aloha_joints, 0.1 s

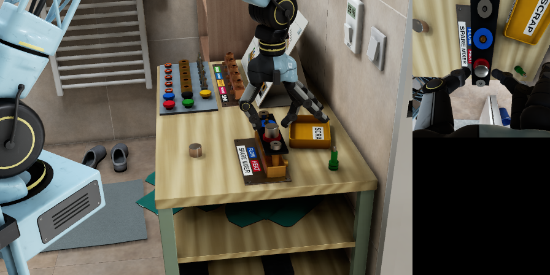R joints 16 31 -5 108 5 41 27, 655 -208 131, 0 1 -100, 63 -77 -1, 46, tips 0 -36 176, 30 125 157, 0 34 178, -30 122 159. Torso joints 485. Camera -374 -780 724, 70 53 -47, 58 -82 -6
[0.274, 0.547, -0.086, 1.886, 0.088, 0.711, 0.471, 0.30, 0.000, -0.036, 0.176, 0.030, 0.125, 0.157, 0.000, 0.034, 0.178, -0.030, 0.122, 0.159, 0.485]

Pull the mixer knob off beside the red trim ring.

[0.272, 0.561, -0.087, 1.894, 0.087, 0.686, 0.470, 0.30, 0.000, -0.036, 0.176, 0.030, 0.125, 0.157, 0.000, 0.033, 0.178, -0.030, 0.125, 0.156, 0.485]
